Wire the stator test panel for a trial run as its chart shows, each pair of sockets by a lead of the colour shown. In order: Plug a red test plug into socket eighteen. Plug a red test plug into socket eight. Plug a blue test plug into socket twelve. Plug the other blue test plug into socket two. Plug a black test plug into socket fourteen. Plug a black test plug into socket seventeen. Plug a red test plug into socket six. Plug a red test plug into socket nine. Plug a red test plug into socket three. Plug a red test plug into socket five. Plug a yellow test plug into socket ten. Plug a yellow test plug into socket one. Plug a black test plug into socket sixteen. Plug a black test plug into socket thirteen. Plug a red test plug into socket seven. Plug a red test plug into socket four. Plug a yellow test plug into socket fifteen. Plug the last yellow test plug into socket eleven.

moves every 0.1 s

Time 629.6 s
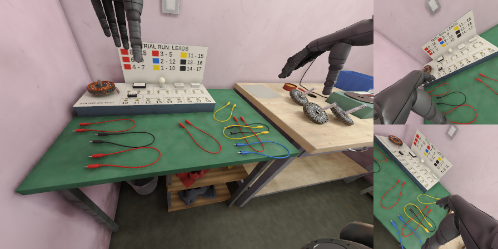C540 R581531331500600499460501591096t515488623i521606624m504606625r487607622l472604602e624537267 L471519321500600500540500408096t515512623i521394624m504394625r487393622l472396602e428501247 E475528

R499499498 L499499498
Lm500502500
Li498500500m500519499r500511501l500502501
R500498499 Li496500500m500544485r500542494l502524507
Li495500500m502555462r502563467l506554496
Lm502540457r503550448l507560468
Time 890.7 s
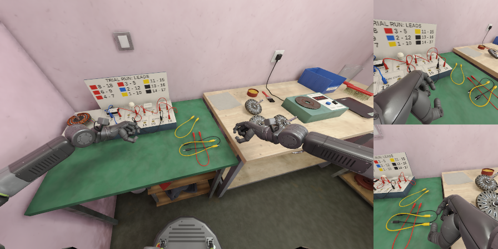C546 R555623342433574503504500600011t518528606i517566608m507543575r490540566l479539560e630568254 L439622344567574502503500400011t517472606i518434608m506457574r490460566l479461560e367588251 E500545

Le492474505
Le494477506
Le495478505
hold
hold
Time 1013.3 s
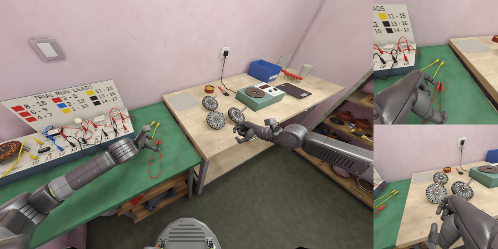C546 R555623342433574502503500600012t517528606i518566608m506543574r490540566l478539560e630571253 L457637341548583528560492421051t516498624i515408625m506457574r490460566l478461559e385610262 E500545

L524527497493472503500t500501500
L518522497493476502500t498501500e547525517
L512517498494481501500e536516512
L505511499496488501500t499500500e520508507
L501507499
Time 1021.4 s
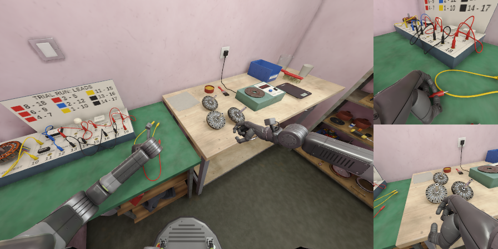C546 R554623342433574502503500600012t517528606i518566608m506543574r490540566l478539560e629571253 L437656348507586551599490504000t518465606i520444608m506457568r490460560l479460554e408624267 E500545

L491479504491513501500t500495498i500505497m500500497l500500498
L486471504487520501500t500497499i500504498m500500497r500499497l500499498e474477510
L480466501485524502500m500499498e466471509
L472463496484526504500m500499498r500499499l500499499
L466465490484526505500m500499499r500498499
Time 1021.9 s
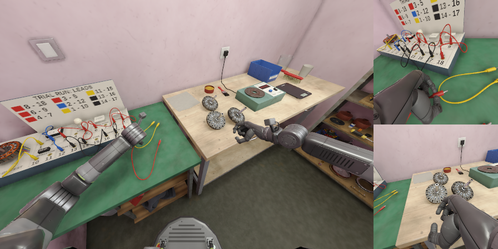C546 R554623342433574502503500600012t517528606i518566608m506543574r490540566l478539560e630571253 L428642347516595525595492471001t518466606i519444608m506456564r490459557l478459552e395614271 E500545

L462467485484526507500
L460472481485526508500
L459476478485527509500
L459479476486527510500
L458482475487526512500
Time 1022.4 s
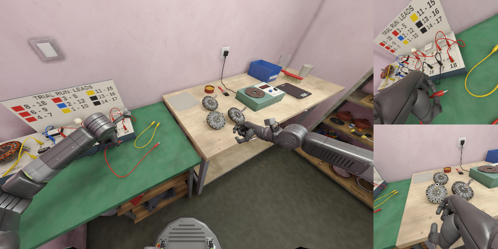C546 R555623342433574502503500600012t517528606i518566608m506543574r490540566l478539560e630571253 L408630337505600495574493434001t518466606i519444608m506455563r490458557l478459551e376597264 E500545

L459485474489526513500
L459487473490526514500
L458488473491526515500
L458490473492526515500
L457491474494526516500
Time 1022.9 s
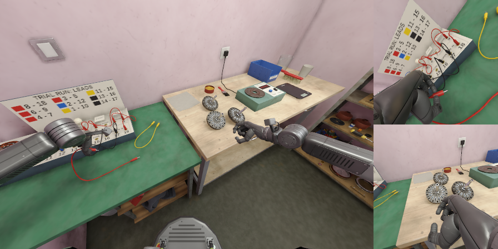C546 R555623342433574502503500600012t517528606i518566608m506543574r490540566l478539560e630571253 L386624323475595484540495408001t518466606i519444608m506455563r490458557l478459551e362577246 E500545

L456491476495526516500t500495498i501505497
L457492484497526517500t500494498i501506497l500499500
L459491499498526517500t500495498
L468492517500526517500t500494498
L484494535501526517500t501493497i502507496
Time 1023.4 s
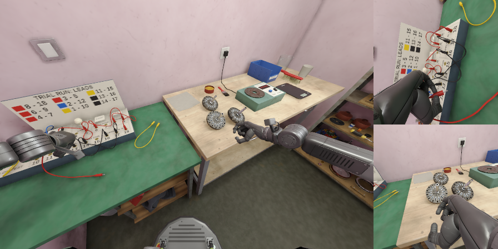C546 R555623342433574502503500600012t517528606i518566608m506543574r490540566l478539560e630571254 L366620323444583499497497400001t518465606i519444608m506455563r490458557l478458551e359551233 E500545

L498497546503526517500t501492497i502508495m500500499r499499499
L508499550504526516500t501491496i502509494
L511499550506526516500i501510493
L513499550508526516500
L513500549509526515500e506530517
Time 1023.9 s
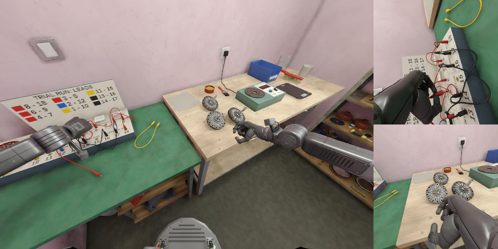C546 R555623342433574502503500600012t517528606i518566608m506543574r490540566l478539560e630571254 L369619349431563534455499411000t518465607i519444608m506455563r489457556l478458551e360569240 E500545

L513501549510526514500i502510494
L511501550511525513500
L507503551510521510500
L502505549507515506500
L496511547504508503500
